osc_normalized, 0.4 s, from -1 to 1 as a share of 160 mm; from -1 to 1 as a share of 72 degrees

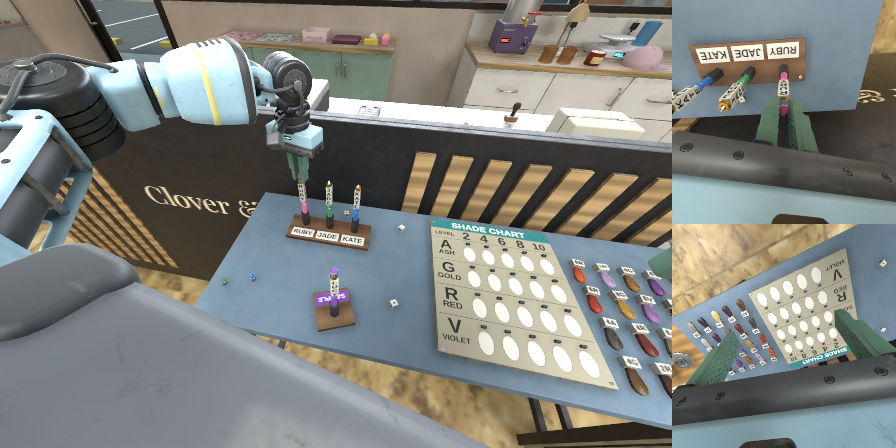R 399 -280 1180, 0 0 -100, 0 100 0, 110. L 564 295 1031, 0 0 -100, 11 99 0, 12. Base. Head 22 47. Camera 146 30 1386, 63 26 -73, 38 -92 0

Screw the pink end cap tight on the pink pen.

[0.000, 0.000, 0.000, 0.000, 0.000, 0.000, -1.00, -0.003, 0.005, 0.000, 0.001, -0.001, -0.038, 0.84, 0.000, 0.000, 0.000, 0.000, 0.000]
